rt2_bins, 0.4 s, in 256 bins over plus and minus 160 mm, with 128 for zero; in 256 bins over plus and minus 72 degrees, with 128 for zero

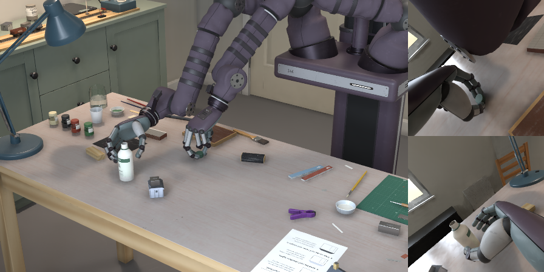R 848 -309 63, 71 55 -44, 61 -79 0, 50, tips 15 10 139, 21 74 140, 4 75 141, -12 76 136, -27 78 121. L 640 -200 16, 0 0 -100, -95 33 0, 14, tips 15 -29 139, 25 -57 140, 7 -58 141, -9 -34 61, -22 -33 54. Camera 2006 874 889, -72 -55 -43, -61 79 -2

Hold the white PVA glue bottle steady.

0 128 128 128 128 128 128 116 128 123 128 128 133 128 128 133 129 128 132 128 128 133 128 130 146 152 128 128 129 255 129 128 129 128 128 128 128 128 128 128 126 126 127 126 127
